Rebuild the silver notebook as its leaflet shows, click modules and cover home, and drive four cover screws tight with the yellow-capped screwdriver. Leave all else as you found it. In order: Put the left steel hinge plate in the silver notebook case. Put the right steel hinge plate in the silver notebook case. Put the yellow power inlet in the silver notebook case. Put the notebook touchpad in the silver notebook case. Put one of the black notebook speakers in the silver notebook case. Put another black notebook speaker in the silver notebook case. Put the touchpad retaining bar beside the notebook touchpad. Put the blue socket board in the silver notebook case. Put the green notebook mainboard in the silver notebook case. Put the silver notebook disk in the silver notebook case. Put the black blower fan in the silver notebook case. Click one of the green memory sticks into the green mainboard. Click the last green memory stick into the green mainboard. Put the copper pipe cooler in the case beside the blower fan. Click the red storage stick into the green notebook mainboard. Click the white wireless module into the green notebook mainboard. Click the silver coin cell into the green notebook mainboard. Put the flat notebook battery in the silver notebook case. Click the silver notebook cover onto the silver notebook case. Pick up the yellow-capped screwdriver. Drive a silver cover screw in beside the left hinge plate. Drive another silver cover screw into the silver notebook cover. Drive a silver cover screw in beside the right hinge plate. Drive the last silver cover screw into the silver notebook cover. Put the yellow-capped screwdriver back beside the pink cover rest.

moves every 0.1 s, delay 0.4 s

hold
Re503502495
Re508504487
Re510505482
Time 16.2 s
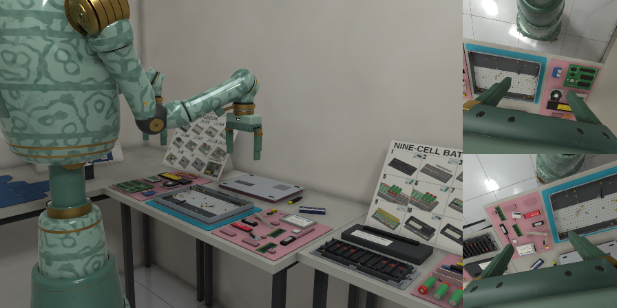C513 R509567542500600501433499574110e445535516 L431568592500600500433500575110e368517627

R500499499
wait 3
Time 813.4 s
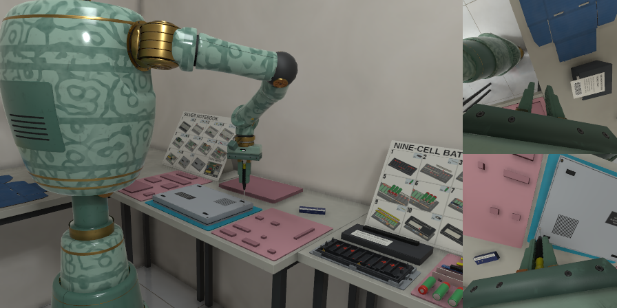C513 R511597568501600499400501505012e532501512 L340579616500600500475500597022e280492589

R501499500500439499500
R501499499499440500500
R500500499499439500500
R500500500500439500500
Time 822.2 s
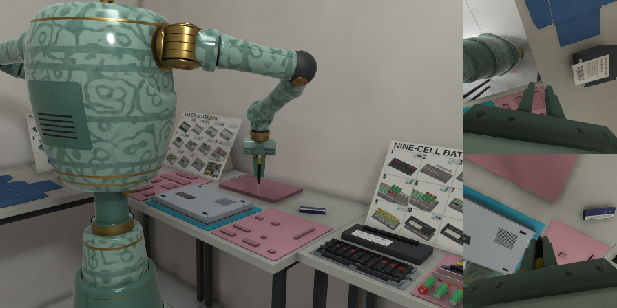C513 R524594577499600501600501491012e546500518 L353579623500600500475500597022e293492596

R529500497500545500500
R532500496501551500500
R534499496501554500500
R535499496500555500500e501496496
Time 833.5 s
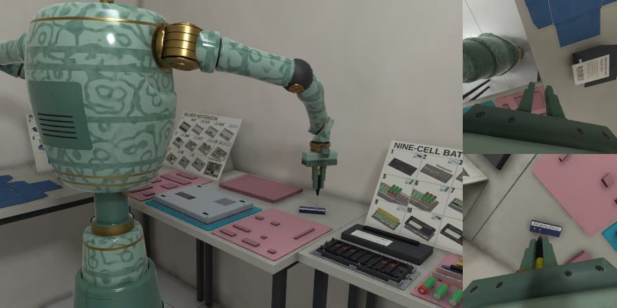C513 R575603572501600500402501478012e544505521 L353579623500600500475500597022e293492596

hold
hold
hold
hold
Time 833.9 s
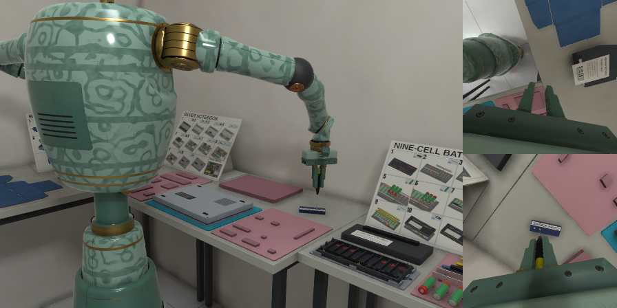C513 R575601572501600500402501478012e544504521 L353579623500600500475500597022e293492596

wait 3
R500501500
R501502500
R501503500
R500503500
R500502499
R500502499
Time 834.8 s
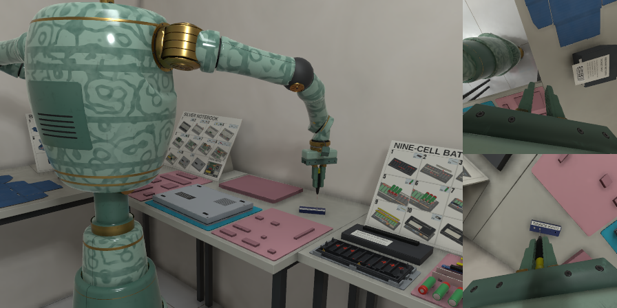C513 R575602572501600499403501478012e544505521 L353579623500600500475500597022e293492596

hold
hold
hold
hold
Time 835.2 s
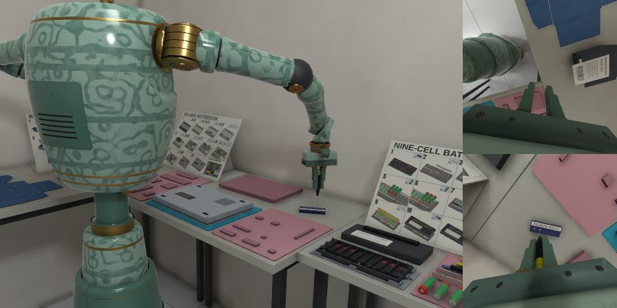C513 R575603572501600499403501478012e544506522 L353579623500600500475500597022e293492596

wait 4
R500499500
R500498500
hold
R500498500
R500498500
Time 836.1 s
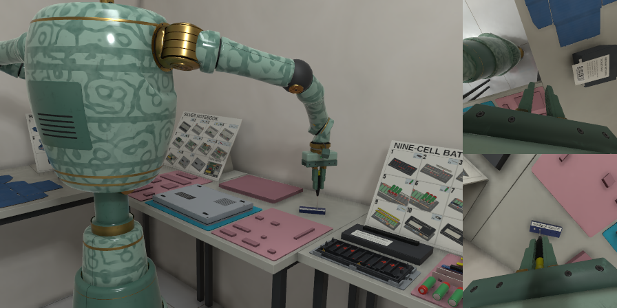C513 R575603572501600500403501478012e544506522 L353579623500600500475500597022e293492596

R500497500
R500496500499500500500
R500496499
hold
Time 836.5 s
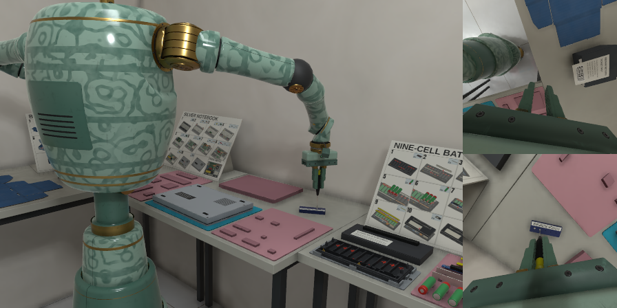C513 R575602572501600500402501478012e544505521 L353579623500600500475500597022e293492596

hold
hold
hold
R499499500
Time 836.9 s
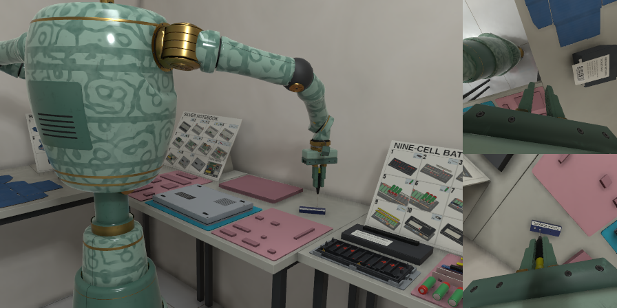C513 R575601572501600499402501478012e544505521 L353579623500600500475500597022e293492596

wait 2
R500500500
R500497500
R500490500e502491498
R500484500
R500483500
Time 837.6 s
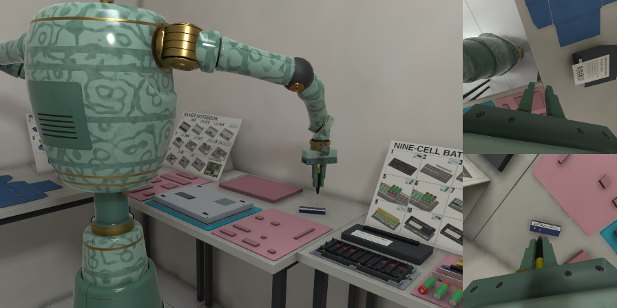C513 R575601572501600499402501478012e544505521 L353579623500600500475500597022e293492596

R500487499
R500493500
hold
hold
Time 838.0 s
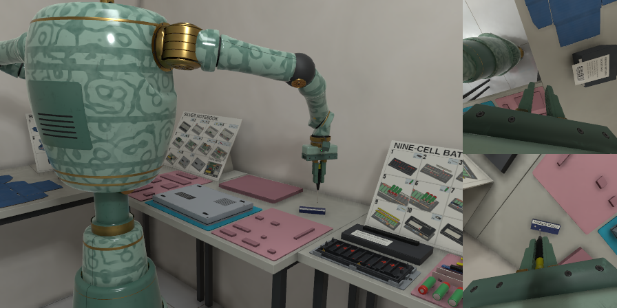C513 R575596572501600499403501478012e545501519 L353579623500600500475500597022e293492596

hold
B496502500
B487506500
B477510500
B467514500
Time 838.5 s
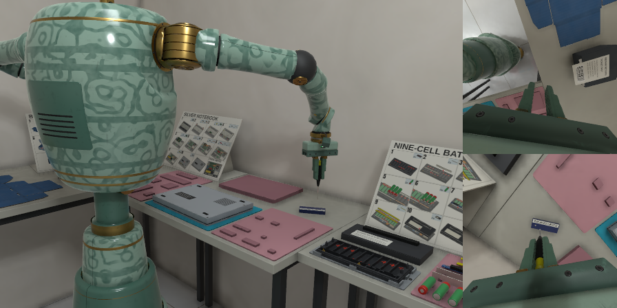C513 R575594572501600499402501478012e546500519 L353579623500600500475500597022e293492596

B459517500
B453520500
B450522500
B449522500
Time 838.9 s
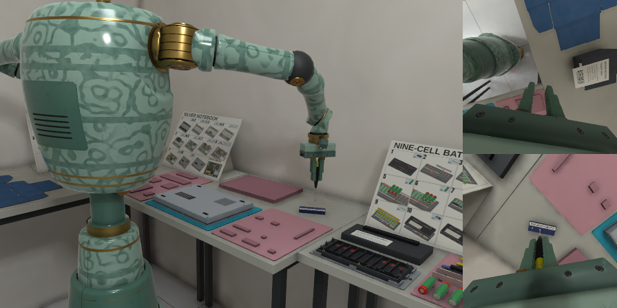C513 R568594566501600498403500478012e538500513 L345579617500600500475500597022e286492590

B449522500
B451521500
B456519500
B463516500
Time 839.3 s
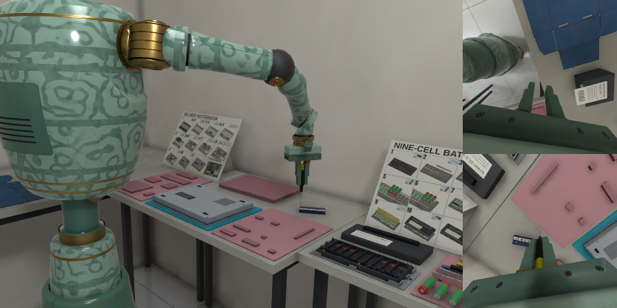C513 R551594551501600499403501478012e522500498 L328579602500600500475500597022e269492575

B472512500
B482508500
hold
hold
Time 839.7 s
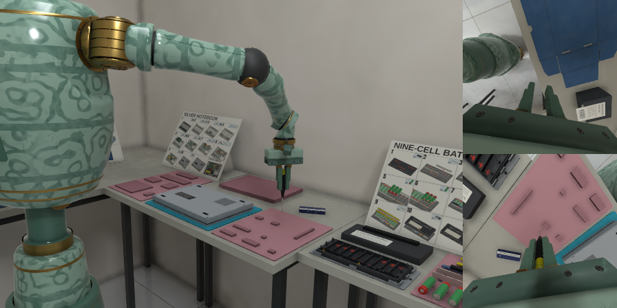C513 R535594537501600499403501478012e506500484 L313579588500600500475500597022e254492562

hold
R491500501500501500500
R479499501500502500500
R466498503500503500500
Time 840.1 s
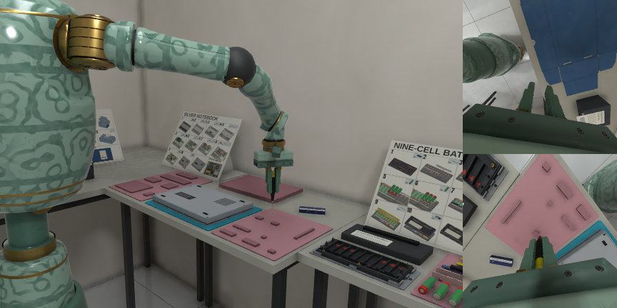C513 R532594534501600499403501478012e502500481 L309579585500600500475500597022e250492559

R456499505500504500500
R450500505500504500500
R449499505500504501500
R448499505500504501500e499494507
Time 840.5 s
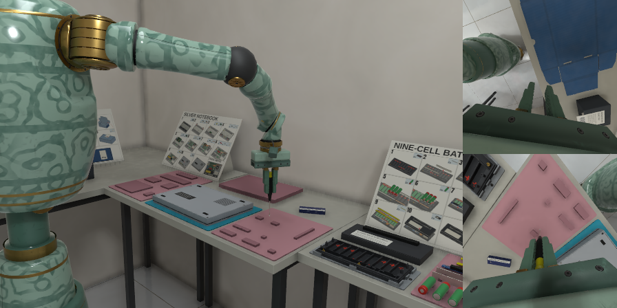C513 R526594535501600498402501480012e503498479 L309579585500600500475500597022e250492559

R448500505500505501500e499494510
R449500505500505501500
R453500504500504500500
R465500504500503500500
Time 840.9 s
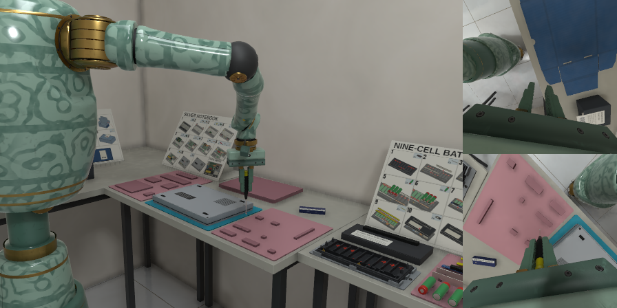C513 R503594537501600498401501486012e503496480 L309579586500600500475500597022e250492559

R477501502
R489501501500501501500
hold
hold
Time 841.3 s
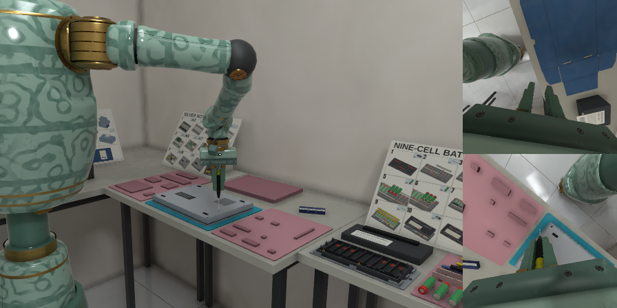C513 R484594539501600498400501492012e502495485 L309579586500600500475500597022e250492559

R500500499
hold
Re500508494
Re500517489
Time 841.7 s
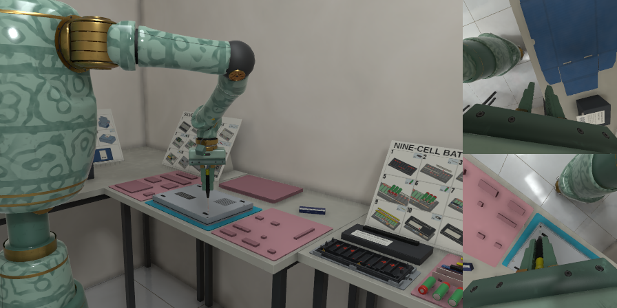C513 R481595540501600498400500493012e502496486 L310579586500600500475500597022e250492559

Re500521485
Re499522486
Re498521486
Re497520487
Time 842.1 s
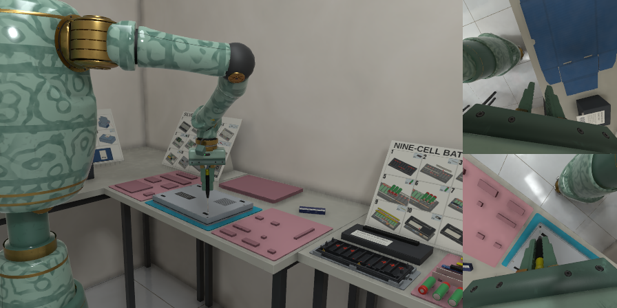C513 R481595540500600498400500493012e502499484 L309579586500600500475500597022e250492559

Re496520488
Re496520489
Re495520489
Re494520490
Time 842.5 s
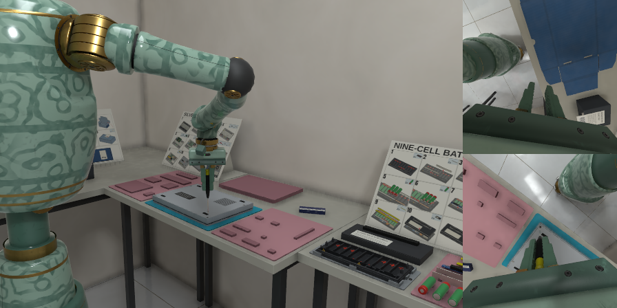C513 R481595540500600498400500493012e501508478 L309579586500600500475500597022e250492559

R500499500e492521491
Re491521491
R500500499
hold
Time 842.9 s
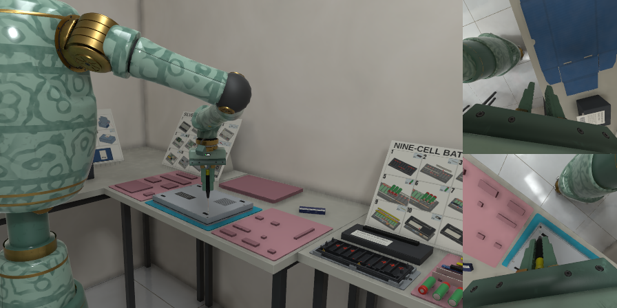C513 R481595540500600498400500493012e499516474 L310579586500600500475500597022e250492559

R500500500
hold
hold
R499500499500477500500
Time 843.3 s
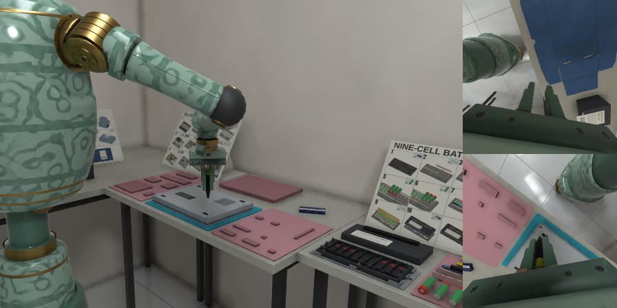C513 R481595540500600499400500493012e497522472 L309579586500600500475500597022e250492559

R498500498499453500500
R499500498499443499500
R500500500500442499500e499503498
R500500500500442500500
R500500500499442500500
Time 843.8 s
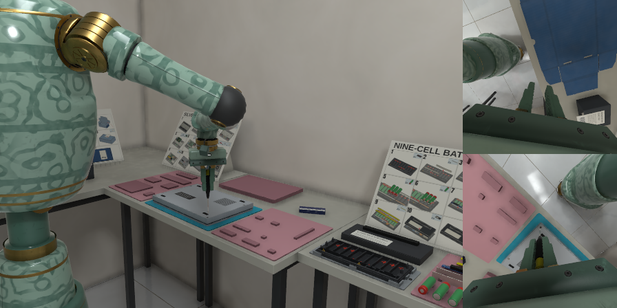C513 R481595539501600498412500452012e497522472 L310579586500600500475500597022e250492559

R501500500500442499500
R500500501500441500500
R500500500500442500500
R500500501500442500500
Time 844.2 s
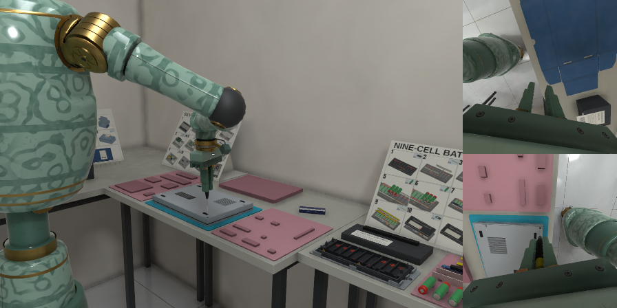C513 R481595539502600500468500405012e497522471 L309579586500600500475500597022e250492559

R500500500500442500500
R500500500499441500500
R499500500499442500500
R499500501499441500500
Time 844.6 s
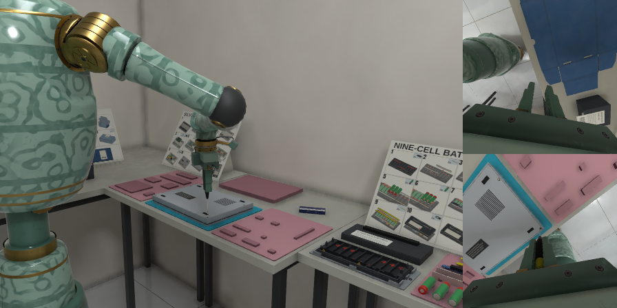C513 R481595539501600502550501414012e497522470 L309579586500600500475500597022e250492559

R499500501500442500500
R499500500500445500500
R499500499500465500500
hold
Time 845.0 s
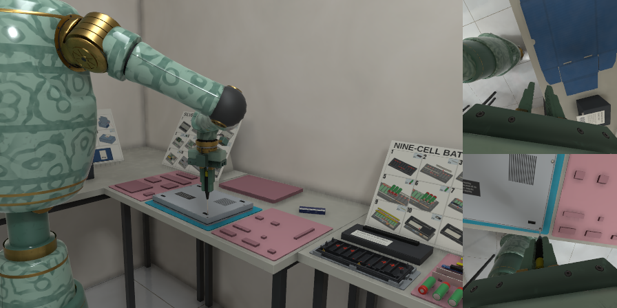C513 R481595540500600501598501482012e497522471 L309579586500600500475500597022e250492559

R500499500500498500500
hold
hold
R500500500
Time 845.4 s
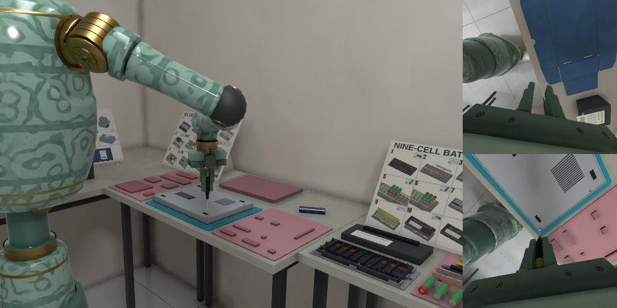C513 R480595540499600501594501533012e497522471 L309579586500600500475500597022e250492559

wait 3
R501503499
R501507498
R501507499
R501505500
R500503500
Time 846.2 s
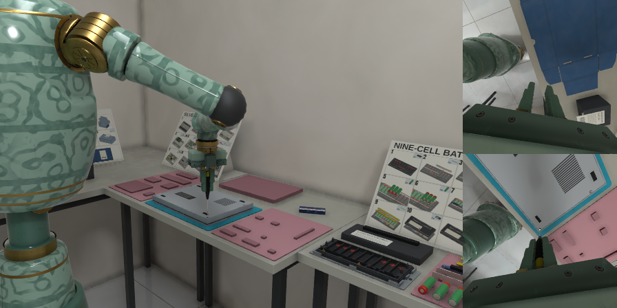C513 R481596540499600501594501533012e497522471 L309579586500600500475500597022e250492559

hold
R500501499
hold
hold
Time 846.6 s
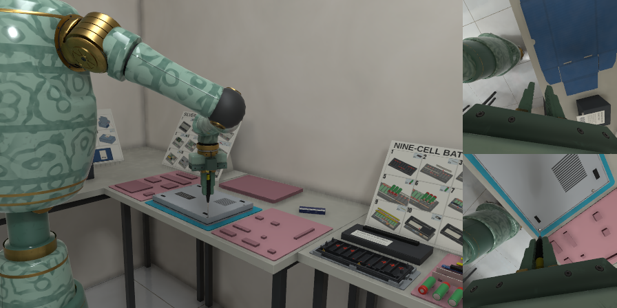C513 R481598540499600501594501533012e496523471 L309579586500600500475500597022e250492559

hold
R500502499
hold
hold
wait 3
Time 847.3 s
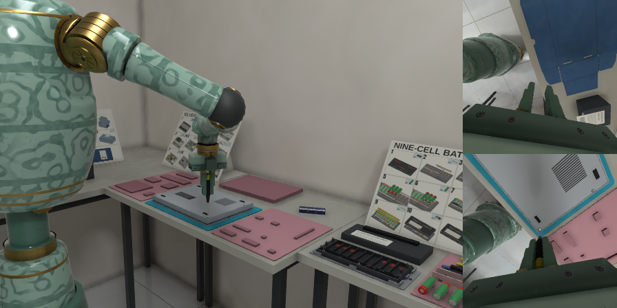C513 R481598540499600502594500533012e496523471 L309579586500600500475500597022e250492559

hold
hold
R499500499
R499498498
R499499498
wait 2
R500500500
hold
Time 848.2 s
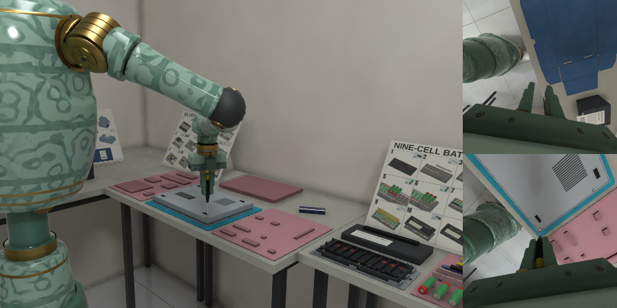C513 R480598539499600501594501533012e497522470 L310579586500600500475500597022e250492559

R500500500
R500500500
hold
R500501500
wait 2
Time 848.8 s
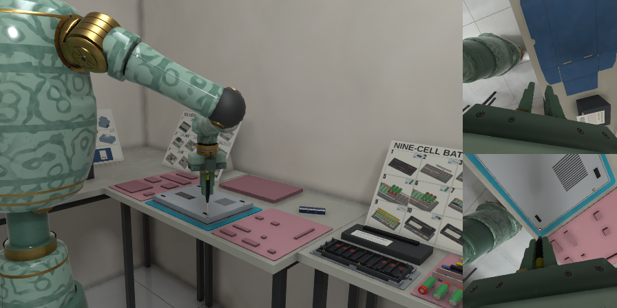C513 R480598539499600501594501533012e496523470 L309579586500600500475500597022e250492559

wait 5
R500500500
R500498500
R500499500
hold
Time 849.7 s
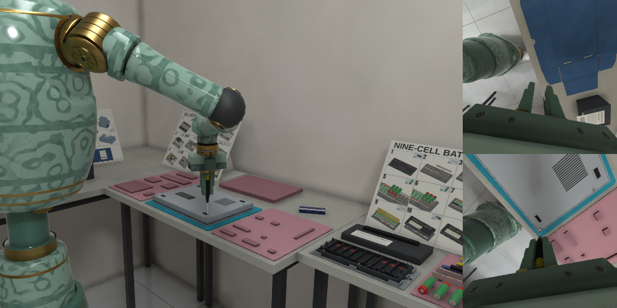C513 R480598539499600501594501533012e496523470 L309579586500600500475500597022e250492559

hold
hold
R500500500
hold
R500501499
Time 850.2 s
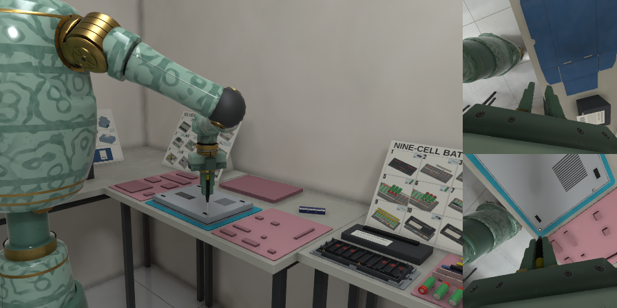C513 R480598539499600501594501533012e496523470 L309579586500600500475500597022e250492559

hold
hold
R500500500
hold
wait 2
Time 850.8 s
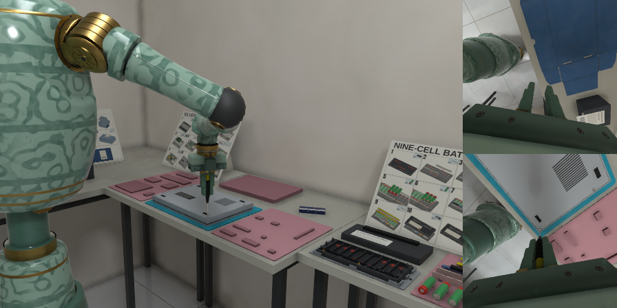C513 R480598539499600501594501533012e496523470 L309579586500600500475500597022e250492559

R500500500500524500500
R500500500500549500500
R500500500500560500500
R500500500501560499500
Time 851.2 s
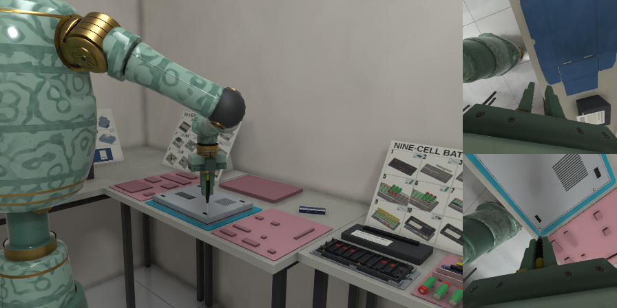C513 R480598539499600501594501533012e496523470 L309579586500600500475500597022e250492559

R500500499501561499500
R500500499501561500500
R500500499501561500500
R500500499501560500500
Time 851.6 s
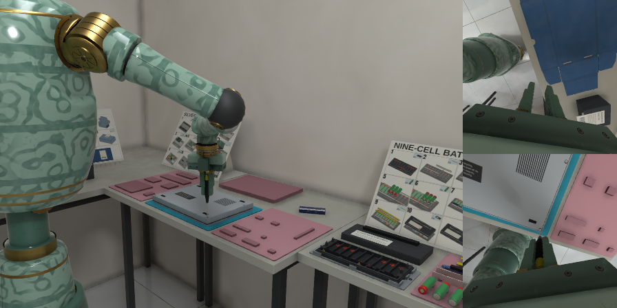C513 R481598539500600501590500457012e496523470 L309579586500600500475500597022e250492559

R500500499501561500500
R500500500501561501500
R500500500501561501500
R500500500500561501500
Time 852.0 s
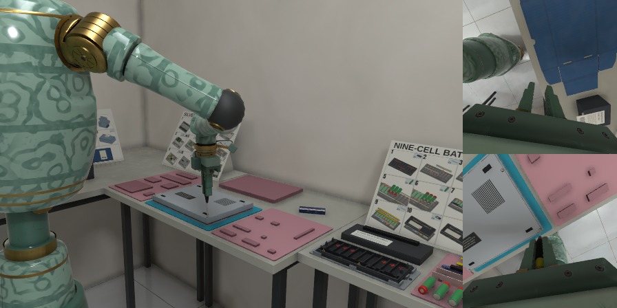C513 R481598539502600501513501401012e496524470 L309579586500600500475500597022e250492559

R500500500500561500500
R500500500500561500500
R499500500500561500500
R499500500500561501500
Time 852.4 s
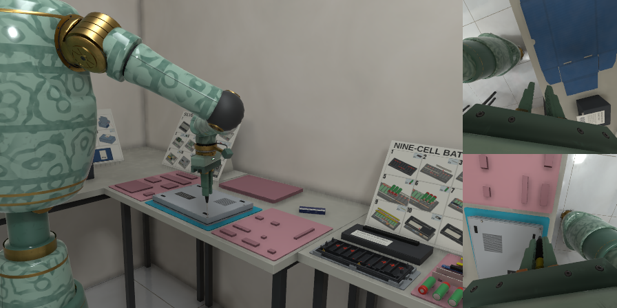C513 R481598539501600500439501421012e496524470 L309579586500600500475500597022e250492559

R499500500501561500500
R500500500501561500500
R500500500501560500500
R500500500501561500500
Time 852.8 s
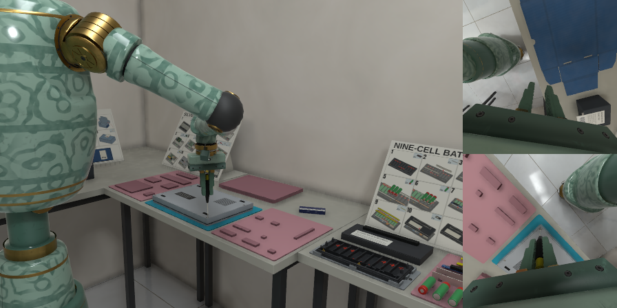C513 R480598539501600498400500497012e495525471 L309579586500600500475500597022e250492559

R500500500501561500500
R500500500501560500500
R500500500501561500500
R500500500501557500500
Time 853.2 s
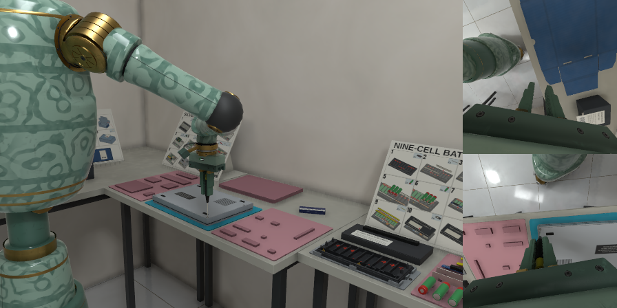C513 R480598539499600498435501576012e495525471 L309579586500600500475500597022e250492559

R500500500501536500500
R500500499500514500500
hold
R500500500
